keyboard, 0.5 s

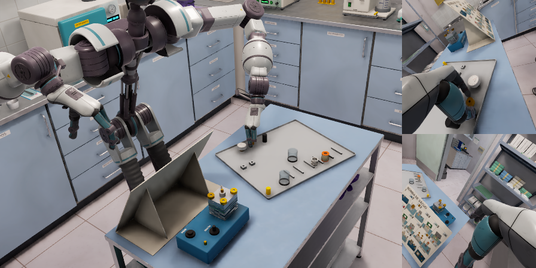R -363 611 1003, 0 100 1, 93 0 -37, 119, tips 21 -14 152, 30 130 154, 6 130 155. L 143 1050 1592, -1 100 0, 21 0 98, 17, tips 21 -32 153, 23 -84 155, 8 -55 93. Base. Camera 1075, -5 53 85, 100 8 0

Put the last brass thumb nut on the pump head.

L> x10 thumb -1 -5 0 index 0 9 0
